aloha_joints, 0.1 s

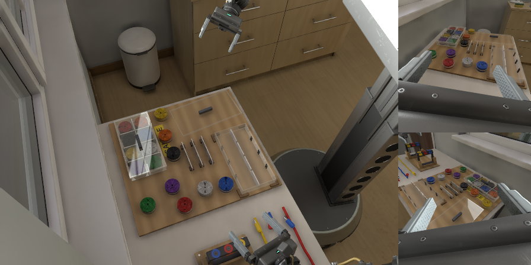R joints 36 68 -92 95 20 28 -143, 471 -330 1011, 54 79 -27, 83 -47 30, 110. L joints 34 54 -81 65 7 53 -143, 509 345 946, 41 -88 -24, -91 -37 -20, 110. Torso joints 940. Base. Camera 694 606 1852, -9 -54 -83, -99 17 0
[0.586, 0.950, -1.409, 1.129, 0.114, 0.928, -2.500, 1.00, 0.637, 1.195, -1.597, 1.650, 0.344, 0.495, -2.495, 1.00, 0.940, 0.000, 0.000, 0.000]

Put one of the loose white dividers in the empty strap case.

[0.578, 0.964, -1.407, 1.155, 0.122, 0.916, -2.504, 1.00, 0.630, 1.205, -1.599, 1.665, 0.353, 0.491, -2.503, 1.00, 0.940, 0.016, 0.000, -0.006]
